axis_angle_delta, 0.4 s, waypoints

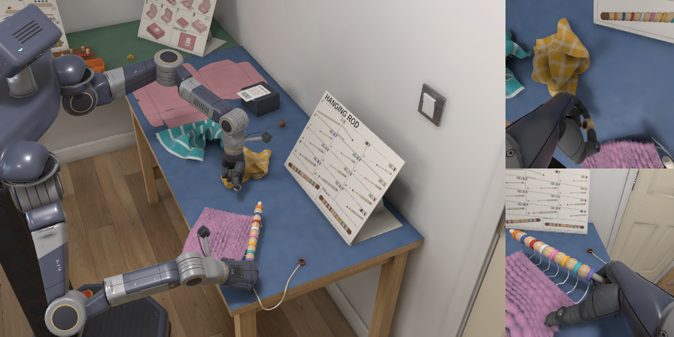R 561 -193 786, 10 49 -87, 100 -3 9, 36, tips 60 -13 115, 21 42 64, 5 33 87, -9 37 59, -15 24 69. L 541 113 827, -11 -64 -76, -6 -76 65, 9, tips 17 -29 106, 18 -63 108, 6 -44 65, -10 -41 58, -21 -41 53. Base. Camera 570 -1165 1953, 1 78 -63, 100 -4 -2

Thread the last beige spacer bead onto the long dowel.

right position: 0.0 0.0 0.0; rotation: 0.93 -0.37 -0.03 0.1; gripper: 3.6; thumb: 0.0 0.0 0.1; index: 0.0 0.0 -0.1; middle: 0.0 0.0 0.1; ring: 0.0 0.3 -0.2; little: 0.2 0.0 -0.1
left position: 2.0 -2.3 0.6; rotation: -0.74 -0.39 -0.54 17.5; gripper: 0.0; thumb: 0.0 -0.1 -0.1; index: 0.1 0.5 -0.2; middle: 0.0 0.0 0.0; ring: 0.0 0.0 0.0; little: 0.1 0.0 0.0
base: 0.0 0.0 0.0
